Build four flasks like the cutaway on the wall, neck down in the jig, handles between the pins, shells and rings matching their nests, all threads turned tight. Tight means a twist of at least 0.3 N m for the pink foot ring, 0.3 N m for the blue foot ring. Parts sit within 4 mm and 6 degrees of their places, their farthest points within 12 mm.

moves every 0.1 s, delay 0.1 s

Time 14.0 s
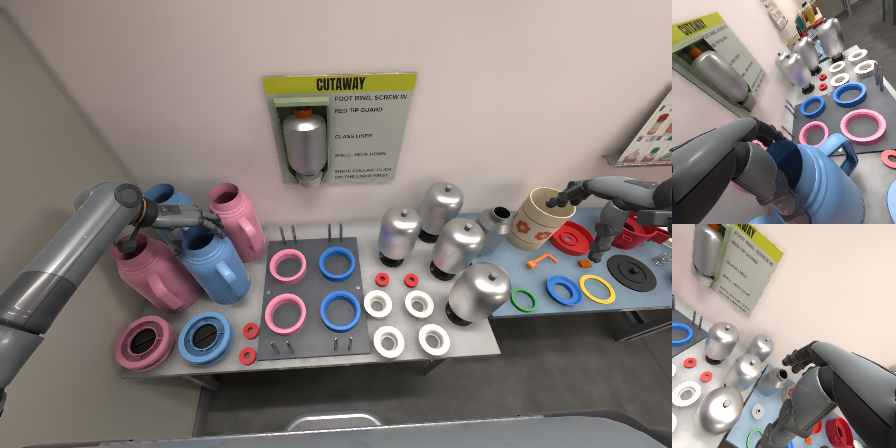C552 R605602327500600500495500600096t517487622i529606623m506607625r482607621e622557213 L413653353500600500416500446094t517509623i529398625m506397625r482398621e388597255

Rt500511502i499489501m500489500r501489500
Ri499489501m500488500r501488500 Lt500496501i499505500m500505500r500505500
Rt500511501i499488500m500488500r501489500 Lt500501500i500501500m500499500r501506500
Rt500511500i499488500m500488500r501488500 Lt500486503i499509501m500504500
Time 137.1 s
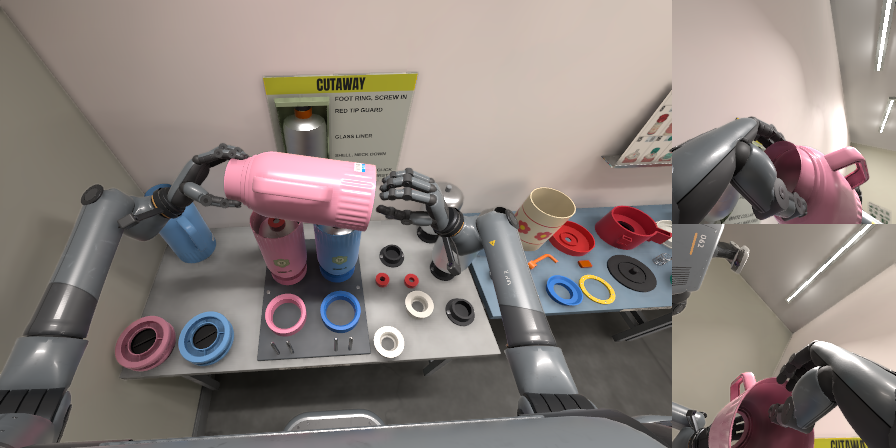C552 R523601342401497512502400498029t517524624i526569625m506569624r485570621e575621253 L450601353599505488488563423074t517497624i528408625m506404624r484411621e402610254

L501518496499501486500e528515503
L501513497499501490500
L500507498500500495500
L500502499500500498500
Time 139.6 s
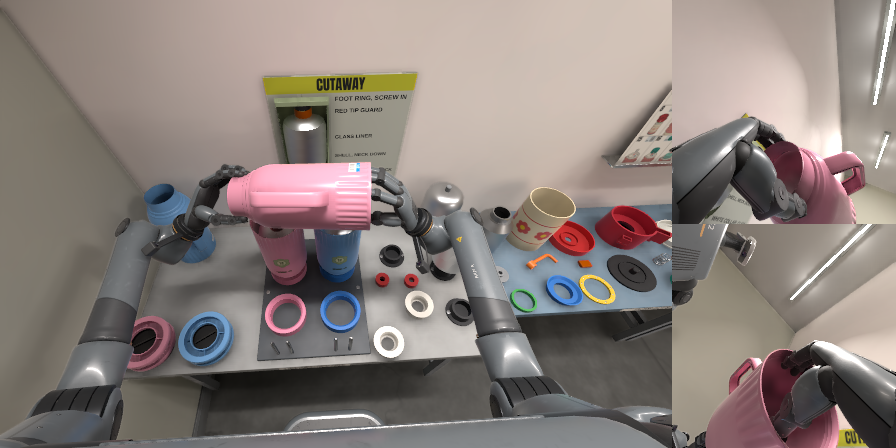C552 R509606345401496511504400497085t517499625i528600625m506601626r482603622e567622258 L450610351598483486500563423074t517497623i528408625m506404624r484411620e413616256

Rt503467487i502520491m500520494r499512495
R500501500t503464485i502518491m500518494r499512495
Rt502461483i502517491
R499501500t502460482r499512496
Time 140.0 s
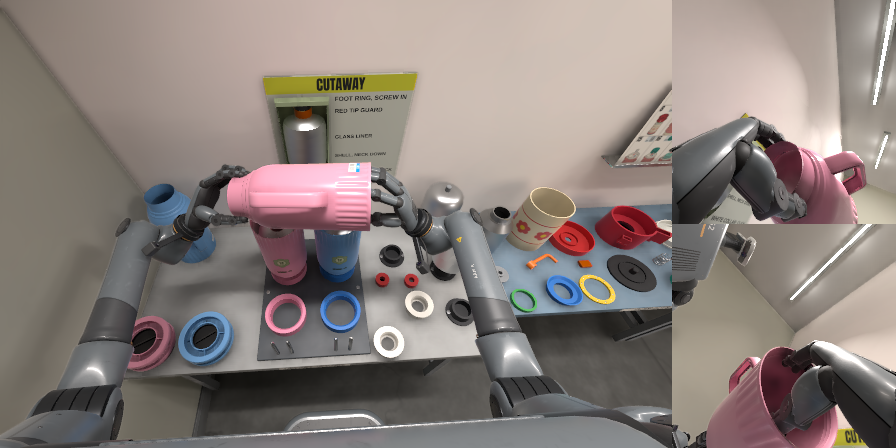C552 R509607345401496510504400497088t518502626i529604624m506607625r482605621e567622259 L450610351598483486500564423074t517497623i528408625m506404624r484411620e413616256

R499502500i502518491
Rr499513496
R500501499t503459482i502518491
R500501499t503458482m500514495r499512495
Rt503458481r499513495
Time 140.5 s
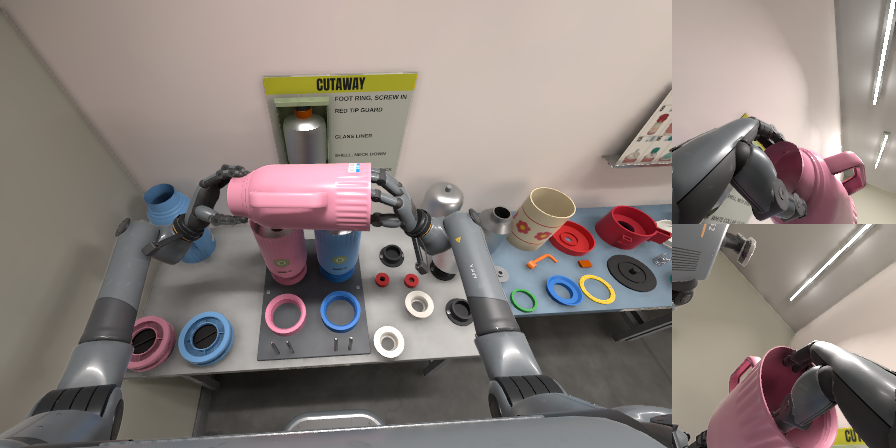C552 R509607345401495510504400497088t518502626i529605624m506608624r482606622e567622259 L450610351598483486500564423074t517497623i528408625m506404624r484411620e413616256

Rt503457481i502518490m500514495
Rm500514495 Lt505457493r499504501
Rt503457480
Rt503456480r499514494
Ri502519490m500513496 Lr500506500
hold
Rt503455479i502519490r499514494
Rt503454478r499515494 Lt505458494i499522500m500514500r499504500
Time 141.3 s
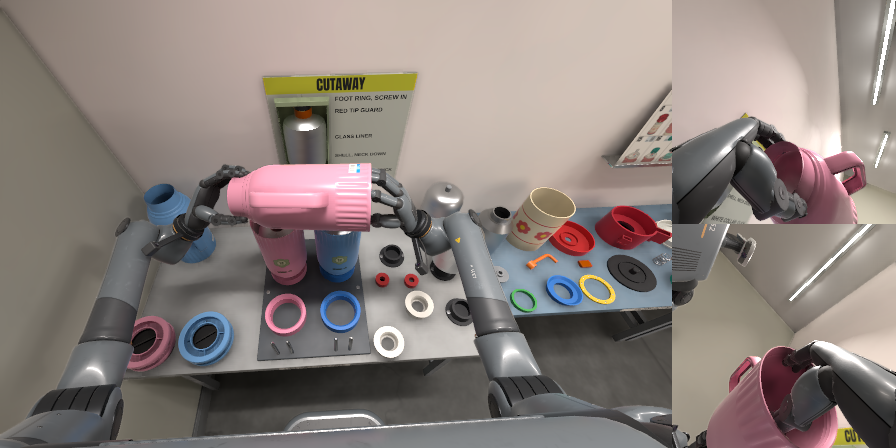C552 R509607345401495510505400497088t519502626i529605624m506608624r482606621e566622259 L450610351598483486500564423074t517497623i528408625m506404624r484412621e413616256

Rm500512496 Lt502480499i499510500m500507500r500502500
Rt503453477i502519489 Lt499500500i500499500m500499500r500499500
Rm500511496 Lt500501500
L500499500500499499500t500501500i500498500m500498500r500498500
Rt503454478m500511497r498516494 Lt500501500i500498500m500498500r500497500
Ri502520489 Lt500501500i500496500m500496500r500496500
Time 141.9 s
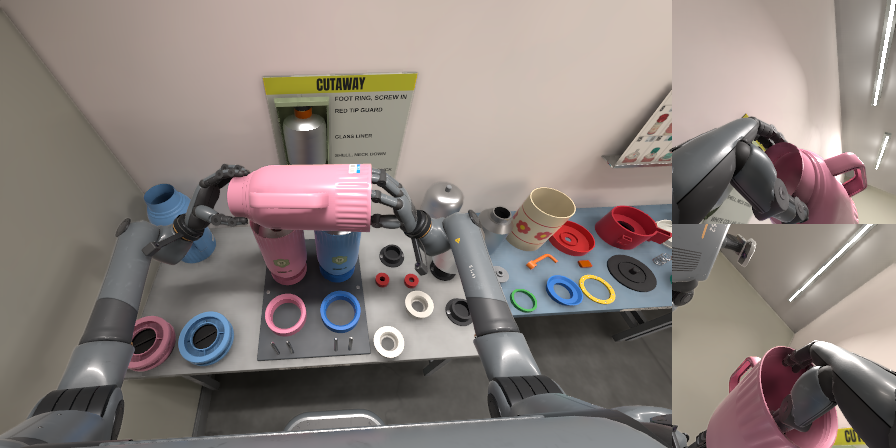C552 R509608345401495511505400497088t519502626i529605624m506608624r482606621e566622259 L450609351598483487501564423081t517502623i528406625m506402624r483409621e413616256

Rm500511497 Lt501509499i501494500m500492500r499491500
Rt503455479i502520489 Lt501513498i501492499m500491500r499488500
Rm500510497r498517493 Lt501514497i501493499m500494500r499487500
Ri502521489 Lt500506499i501494499
Rt503456480r498518493 Lt499500500
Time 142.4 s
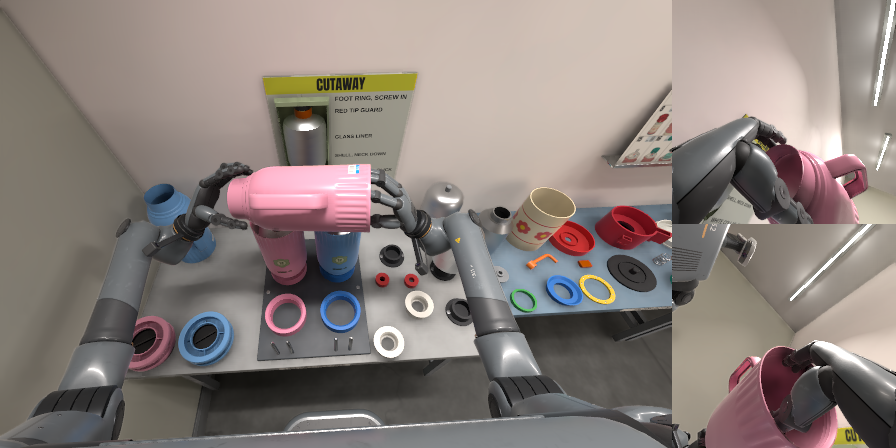C552 R509608345401496510504400497088t519502626i529605624m506608625r482605622e566622259 L450609351598482487501564423096t517514621i529398624m506393624r482397621e413616255

Ri502521488m500510497
Rr498519492 Lt500497501
L500500500
Rt503457481i502521489 L494501501
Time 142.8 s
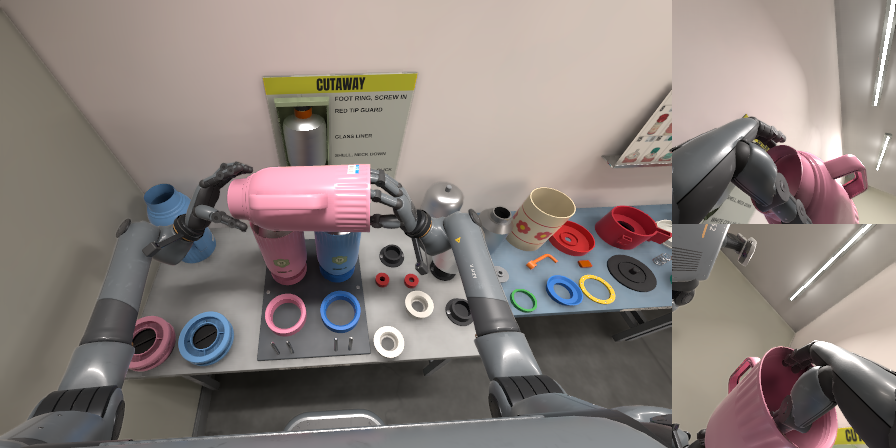C552 R509608345401496510504400497088t519501626i529605624m506607625r482605622e567622259 L450609351598482487501563423096t517514621i529395624m506393624r482393621e413616255

Rr498520491 L483503502e503500506
Rt503458481m500510496 L474504503499499502500e500498507
Rr498522490 L470505504498498505500e490494506
R498498499501499499500t503456481i502522488r498523490 L471505506497497509500
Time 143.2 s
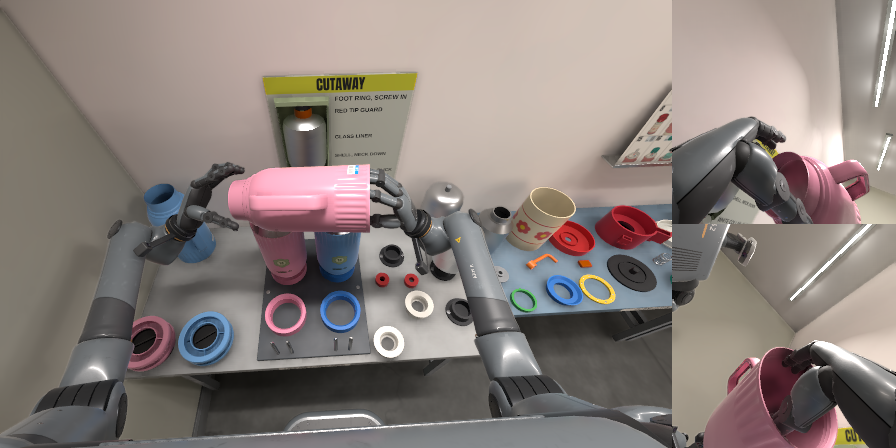C552 R509608345401496510504400497085t519502626i529603624m506605625r482603622e566622259 L444611352598483488501563422096t517513622i529395624m506393624r482393621e413616257

R496496498502497496500t503457480m500514496r498524489 L477505506496495513500
R492494497504496492500t503459480r498525489 L482504507495494516500
R489495496505494489500m500513496 L484504507494494517500
R486495494505493487500t503457480m500513496r498525489 L484505508494494517500
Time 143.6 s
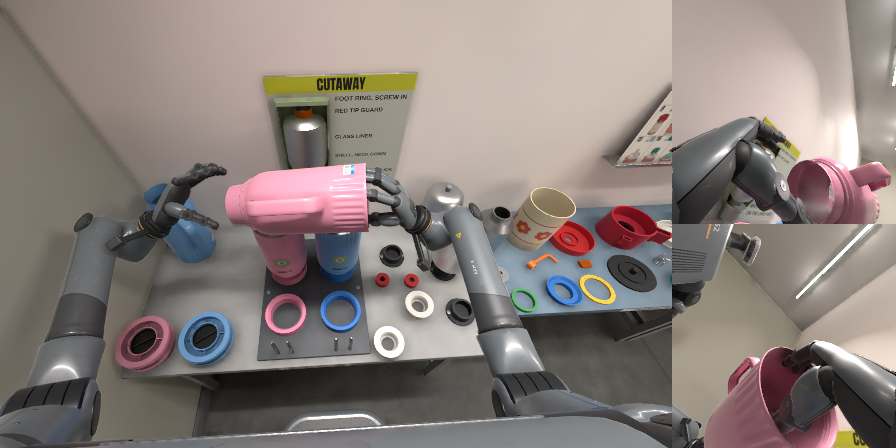C552 R507606345400502507497400493088t519501626i529604624m506606625r482604622e568621260 L434613355600501495495558419096t517513622i529395624m506393624r482393621e406612256

R484495494506493485500e514492512 L484505509495494517500
R482497493506493485500r497526488e514491513 L483505510495493516500
R482497493506493485500m500513496 L483505510495493516500
R481497493506492485500i502522488r497527487 L483506509495494517500
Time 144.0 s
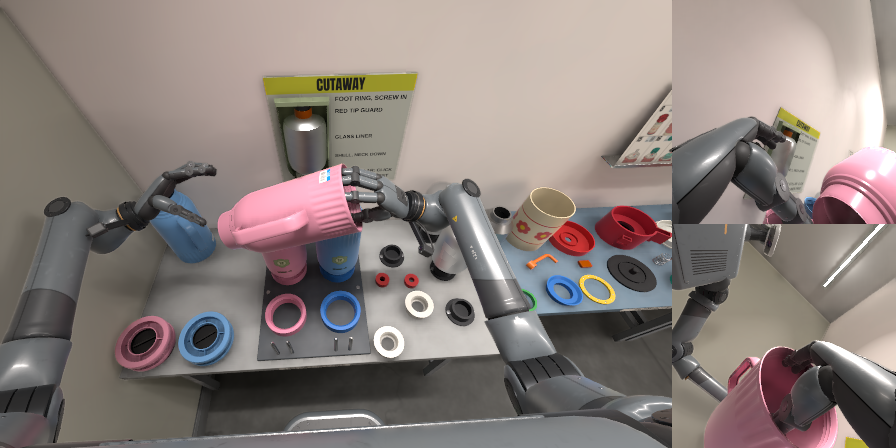C552 R500606342403524497477404484088t519501626i529604624m506606625r482604622e574618265 L426617360597526503489549414096t517513622i529395624m506393624r482393621e398608254

R480497493506492486500t503456479 L483506510495494517500
R480498493506493486500r497528487 L483507511494494516500
R479498492505493485500r497528486 L483507512494493516500
R479498492505492485500i502522488m500513496 L482507512495493517500e484483501
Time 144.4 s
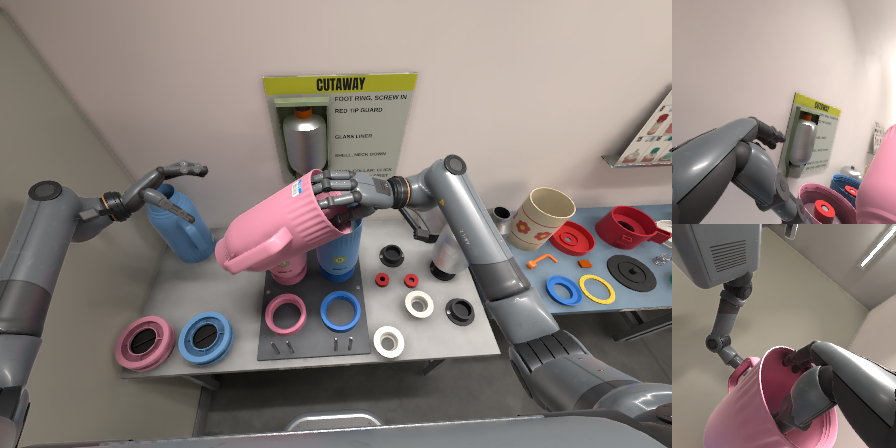C552 R492606339412546490458414472088t519501626i529605624m506607625r482605622e576614272 L419621364587549508486539409096t517513622i529395624m506393624r482393621e392602254

R478498491506492485500t502455479r497528486 L482507512495494517500
R477500491506493485500 L481507513495494517500
R477502491506493486500m500511496r497528486 L481508513495494517500
R477506491506493486500t503455479r497528485 L480509514495494517500
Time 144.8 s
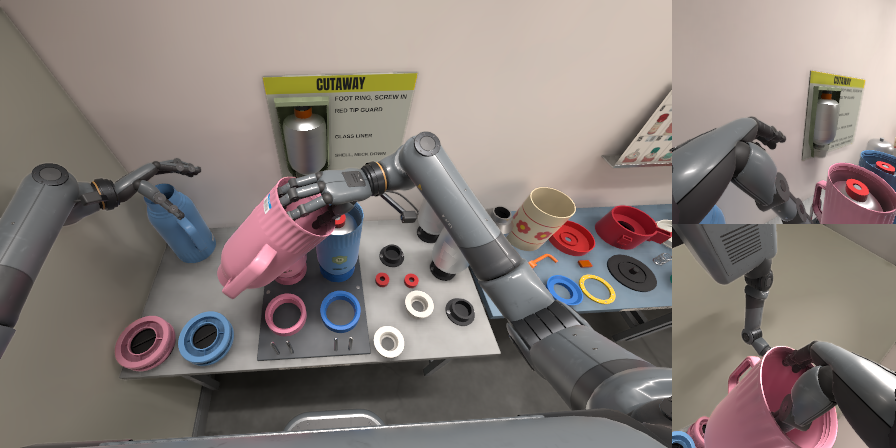C552 R482606335427566486443428460088t518502626i529605624m506608625r482605622e576608281 L410625370571570510487528405096t517513622i529395624m506393624r482393621e386594255

R477509491506493485500i502522487 L480509514495493516500
R478512491506492485500t504455479m500511497 L479509515495493516500
R480516492506492486500r497529485 L478510515495494517500
R482520493506493486500 L478511516494494517500
